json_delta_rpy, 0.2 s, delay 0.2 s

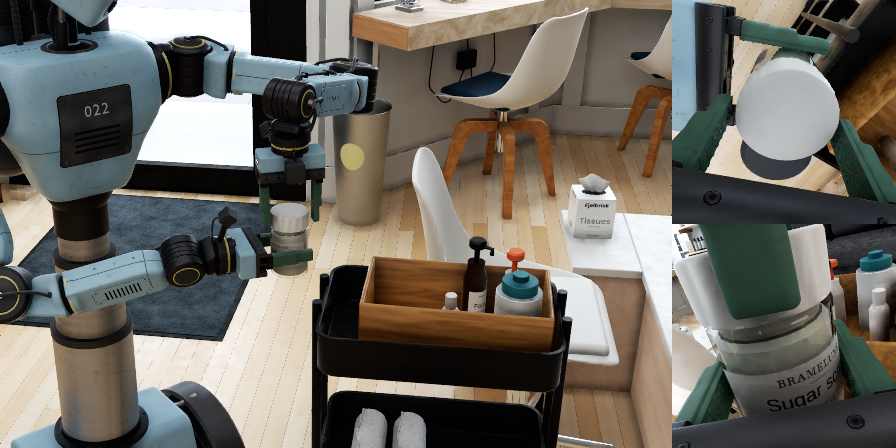R 405 225 891, 34 94 0, 94 -34 1, 66. L 407 205 955, 0 1 -100, 39 92 0, 76. Camera 1720 -743 1683, -71 57 -42, 62 79 1

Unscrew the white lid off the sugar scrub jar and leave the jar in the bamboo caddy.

{"right": {"position": {"x": 0.2, "y": -0.3, "z": -0.1}, "grip": 0.51}, "left": {"position": {"x": -1.7, "y": 1.0, "z": 0.0}}}
